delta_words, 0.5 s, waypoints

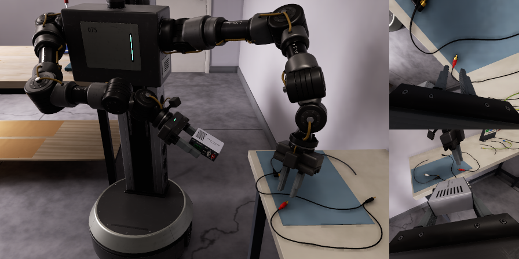R 20 492 770, 81 51 -29, -30 -7 -95, 70. L 252 542 641, -18 97 -17, 70 0 -71, 26. Camera 600, 0 49 87, 100 -1 0

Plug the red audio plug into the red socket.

R right 0 tipaway 0 close 10 L left 7 down 43 near 8 tipaway 0
